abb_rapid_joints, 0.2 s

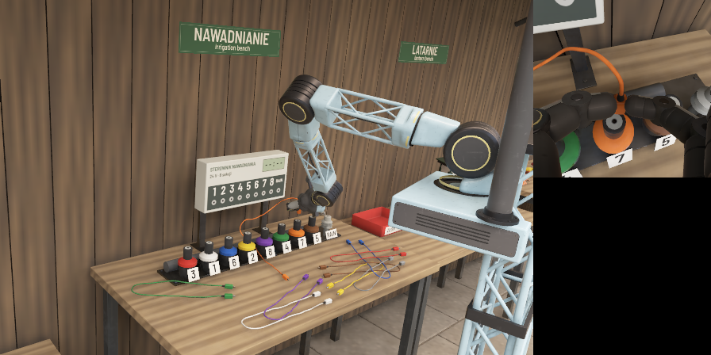R joints -9 79 -39 107 5 -47 136, 765 -374 170, 69 -49 -53, -57 -82 3, 7, tips 0 -17 158, 30 103 173, 0 13 160, -30 104 173. Torso joints 777. Camera -219 1374 868, 53 -80 -28, -82 -57 8
MoveAbsJ [-9.1,79.1,-39.4,107.2,4.6,-46.8,135.6], vmax, fine, tool0;
g_MoveTo 6.8;
Set_thumb [0.0,-17.5,158.0];
Set_index [30.3,103.3,173.2];
Set_middle [0.0,12.6,160.0];
Set_ring [-30.3,104.0,172.8];
Set_torso [777.0];

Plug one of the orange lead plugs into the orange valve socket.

MoveAbsJ [-9.1,79.2,-39.3,107.1,4.6,-46.9,135.5], vmax, fine, tool0;
g_MoveTo 0.0;
Set_thumb [0.0,-8.4,153.0];
Set_index [30.3,104.9,171.8];
Set_middle [0.0,-1.4,152.0];
Set_ring [-30.3,105.2,171.7];
